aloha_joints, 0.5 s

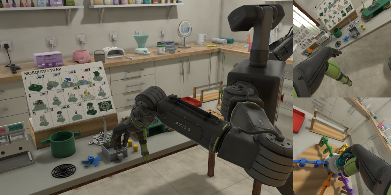R joints 45 136 -84 119 61 -30 72, 173 -635 125, 0 -1 -100, 55 -83 0, 26, tips 15 28 124, 21 70 125, 4 69 125, -12 64 121, -27 66 109. L joints 94 117 -77 122 107 -69 -15, 287 452 219, 0 0 -100, -94 35 0, 96, tips 15 12 123, 21 -106 124, 4 -106 125, -13 -107 122, -28 -104 102. Torso joints 351. Base. Camera -113 1055 646, 47 -82 -33, -87 -49 -2
[1.640, 2.041, -1.347, 2.127, 1.864, -1.205, -0.262, 1.00, 0.015, 0.012, 0.123, 0.021, -0.106, 0.124, 0.004, -0.106, 0.125, -0.013, -0.107, 0.122, -0.028, -0.104, 0.102, 0.792, 2.369, -1.460, 2.083, 1.065, -0.521, 1.257, 0.27, 0.015, 0.028, 0.124, 0.021, 0.070, 0.125, 0.004, 0.069, 0.125, -0.012, 0.064, 0.121, -0.027, 0.066, 0.109, 0.351, 0.000, 0.000, 0.000]

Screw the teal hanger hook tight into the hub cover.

[1.639, 2.041, -1.347, 2.127, 1.864, -1.205, -0.261, 1.00, 0.015, 0.012, 0.123, 0.021, -0.106, 0.124, 0.004, -0.106, 0.125, -0.013, -0.107, 0.122, -0.028, -0.104, 0.102, 0.762, 2.194, -1.265, 2.094, 1.081, -1.180, 1.939, 0.12, 0.019, 0.057, 0.112, 0.020, 0.050, 0.120, 0.004, 0.061, 0.122, -0.012, 0.064, 0.121, -0.027, 0.066, 0.109, 0.351, 0.000, 0.000, 0.000]
